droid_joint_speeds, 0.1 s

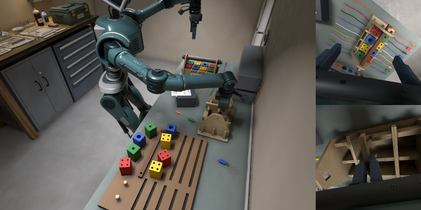R joints 81 47 -85 59 -82 75 29, 601 -353 947, 15 24 -96, -32 -90 -28, 8. L joints 110 28 -87 88 -72 103 -118, 468 110 1163, 0 0 -100, 0 100 0, 110. Torso joints 425. Base. Camera 322 -1100 1599, -6 76 -65, 100 5 -3

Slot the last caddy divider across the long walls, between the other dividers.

[-0.02, 0.00, -0.06, 0.10, -0.14, -0.10, 0.19, 1.00, 0.00, 0.00, 0.00, 0.00, 0.00, 0.00, 0.00, 0.00, 0.000, 0.000, 0.000, 0.00]
